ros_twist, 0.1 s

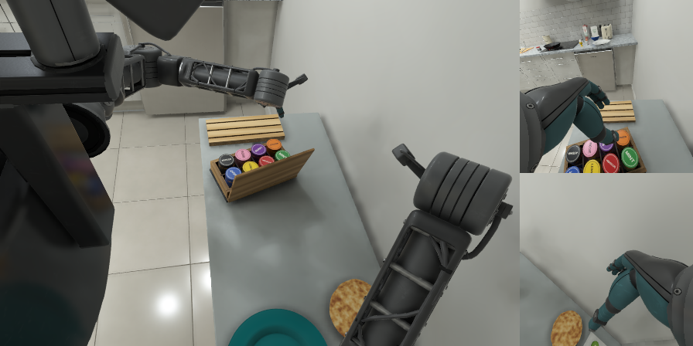R 630 -19 484, 5 9 -99, 97 25 7, 96, tips 15 -12 123, 21 106 124, 4 106 125, -13 107 122. L 469 501 294, 39 16 -91, 35 -94 -1, 57, tips 15 -10 125, 24 -83 125, 7 -82 125, -10 -40 66. Base. Camera 254 -237 943, 16 60 -79, 98 -15 8

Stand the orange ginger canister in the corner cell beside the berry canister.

finished: true
